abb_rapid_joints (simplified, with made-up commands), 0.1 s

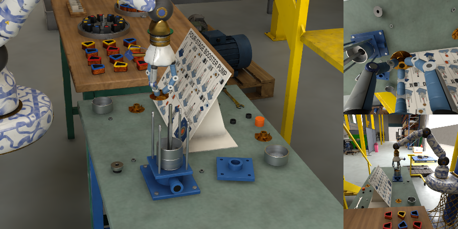R joints 23 30 12 91 -7 60 -59, 541 -118 220, 0 0 -100, 63 78 0, 17, tips 0 -15 146, 17 8 146, -13 9 146. Torso joints 570. Base. Camera 133 -1607 958, 25 85 -47, 96 -28 2
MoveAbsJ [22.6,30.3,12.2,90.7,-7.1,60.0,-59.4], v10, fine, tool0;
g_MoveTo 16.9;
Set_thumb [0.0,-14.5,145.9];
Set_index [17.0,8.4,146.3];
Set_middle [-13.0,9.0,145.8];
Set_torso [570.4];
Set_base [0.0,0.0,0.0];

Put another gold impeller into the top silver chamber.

MoveAbsJ [26.2,29.1,12.3,85.5,-6.6,66.3,-65.7], v300, fine, tool0;
g_MoveTo 2.0;
Set_thumb [0.0,-5.5,141.9];
Set_index [2.0,1.5,139.3];
Set_middle [-0.4,3.3,139.1];
